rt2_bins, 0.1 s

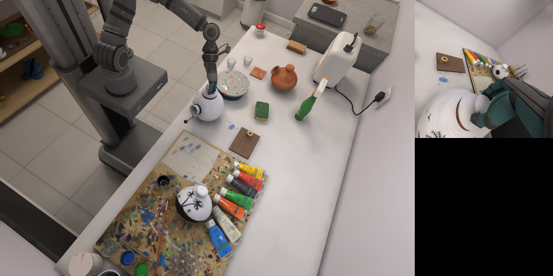R 422 157 921, -4 -2 -100, 57 -82 -1, 29, tips 12 18 104, 18 59 105, 4 59 105. Base. Camera 677 -442 1633, -18 46 -87, 87 49 8

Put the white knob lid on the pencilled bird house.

0 128 128 127 128 128 128 213 128 128 128 128 128 128 128 128 128 128 128 128
